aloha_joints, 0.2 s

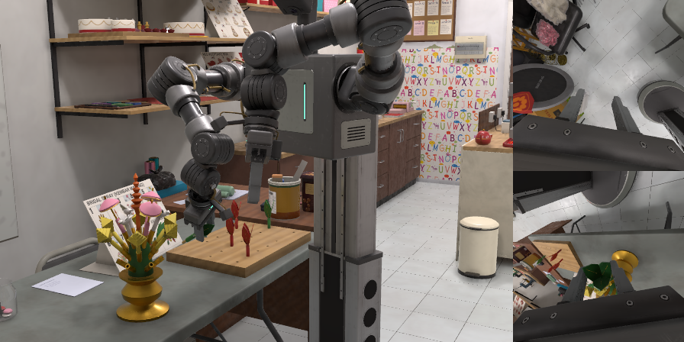R joints 97 -19 -132 86 -71 37 75, 372 -58 310, -36 -45 -82, 83 24 -50, 42. L joints 125 39 -126 117 -71 -1 -57, 534 343 497, 29 17 -94, -57 -76 -31, 51. Torso joints 934. Base. Camera 1263 1227 769, -63 -75 -19, -77 64 -2
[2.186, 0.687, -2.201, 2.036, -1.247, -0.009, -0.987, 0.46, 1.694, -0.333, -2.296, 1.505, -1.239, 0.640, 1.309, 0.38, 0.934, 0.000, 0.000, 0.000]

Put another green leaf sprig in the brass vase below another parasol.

[2.184, 0.686, -2.202, 2.036, -1.246, -0.012, -0.986, 0.46, 1.671, -0.223, -2.311, 1.499, -1.206, 0.511, 1.239, 0.29, 0.936, 0.000, 0.000, 0.000]
